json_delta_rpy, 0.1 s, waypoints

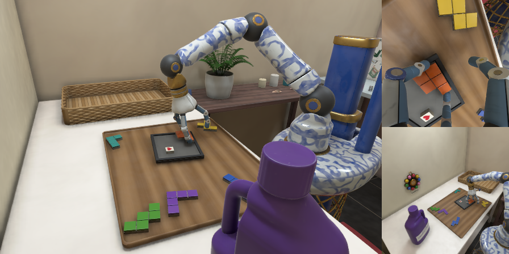R 367 -298 46, -26 15 -96, -7 98 17, 92, tips 0 -43 146, 51 29 147, -50 34 146. Camera 962 347 471, -61 -67 -42, -75 67 2

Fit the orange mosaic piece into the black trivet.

{"arm": {"position": {"x": 0.0, "y": 0.2, "z": 0.3}, "rotation": {"roll": 0.1, "pitch": 0.2, "yaw": 0.0}, "grip": 0.55, "thumb": {"thumb_x": 0.0, "thumb_y": -3.0, "thumb_z": 0.0}, "index": {"index_x": 0.7, "index_y": -0.2, "index_z": -0.1}, "middle": {"middle_x": 5.0, "middle_y": -5.0, "middle_z": 0.0}}}
